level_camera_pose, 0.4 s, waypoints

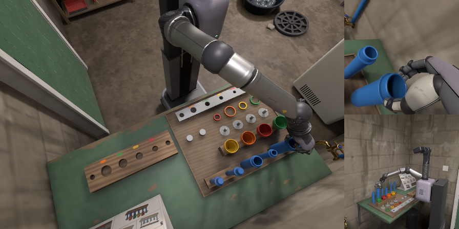R 440 686 138, 0 100 0, 73 0 -69, 39, tips 12 13 104, 20 64 105, 5 66 105, -8 34 51. Base. Camera 869, -3 93 36, 100 3 0
R610672285500600500573500431039t500500500i500500500m500500500r500500500 B500500500

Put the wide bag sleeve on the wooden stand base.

R607646285500600500571500430023t502521495i499489498m500487496r500500498
